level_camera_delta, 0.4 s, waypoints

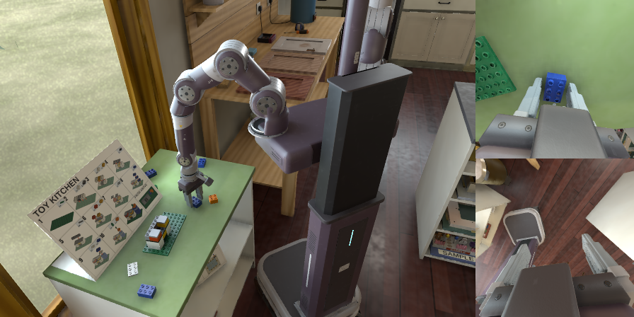R 522 640 1350, 0 100 0, 91 0 41, 94. L -220 925 966, 0 100 0, 65 -1 76, 46. Base. Camera 945, -3 60 80, 100 5 0

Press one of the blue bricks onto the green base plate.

R500500499 L500502500500500500460 B500500500
